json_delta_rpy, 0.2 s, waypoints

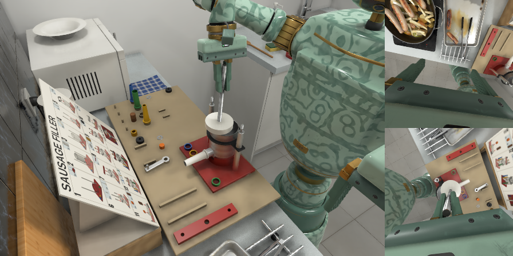R 406 -113 373, 6 26 -96, 98 -21 1, 11. L 477 324 412, 0 0 -100, 0 -100 0, 110. Base. Camera 741 336 730, -35 -65 -67, -88 48 -1

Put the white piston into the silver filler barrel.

{"right": {"position": {"x": -32.9, "y": -15.3, "z": -13.9}, "rotation": {"roll": -0.2, "pitch": 0.7, "yaw": -1.1}, "grip": 0.00}, "left": {"position": {"x": 0.3, "y": 0.4, "z": -0.1}, "rotation": {"roll": 0.1, "pitch": -0.1, "yaw": 0.0}}, "base": {"forward": 0.1, "left": 0.5, "turn_left": 0.0}}
